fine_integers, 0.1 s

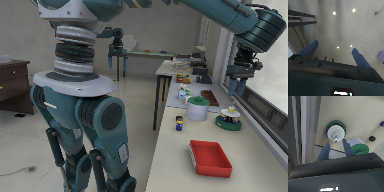R 431 -472 158, 0 0 -100, -78 62 0, 42. L 463 218 168, 0 0 -100, 0 100 0, 110. Base. Camera -394 -492 369, 82 48 -33, 52 -85 6
43108,-47178,15777,13658,-28282,6,4156,46344,21837,16825,8,-31404,6,11000,0,0,0

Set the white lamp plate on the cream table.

43068,-47175,14106,13655,-28272,-6,4156,46346,21829,16828,7,-31404,7,11000,-3,-5,0
